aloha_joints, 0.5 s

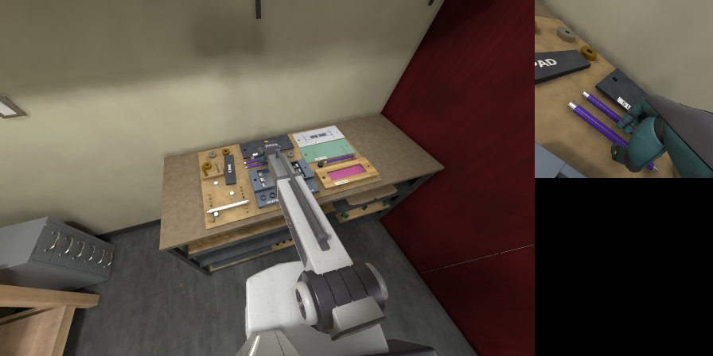R joints -9 79 133 2 -42 -4, 748 126 866, -1 -1 -100, 98 20 -1, 25, tips 15 28 122, 24 68 123, 7 68 123, -9 31 79, -18 32 70. Torso joints 686. Base. Camera 28 164 1658, 60 -6 -80, -9 -100 0
[-0.150, 1.375, 0.133, 0.041, -0.738, -0.073, 0.27, 0.015, 0.028, 0.122, 0.024, 0.068, 0.123, 0.007, 0.068, 0.123, -0.009, 0.031, 0.079, -0.018, 0.032, 0.070, 0.686, 0.000, 0.000, 0.000]

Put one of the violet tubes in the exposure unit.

[-0.149, 1.347, 0.136, 0.044, -0.719, -0.075, 0.27, 0.015, 0.028, 0.122, 0.024, 0.068, 0.123, 0.007, 0.067, 0.123, -0.009, 0.031, 0.078, -0.017, 0.032, 0.070, 0.686, 0.000, 0.000, 0.000]
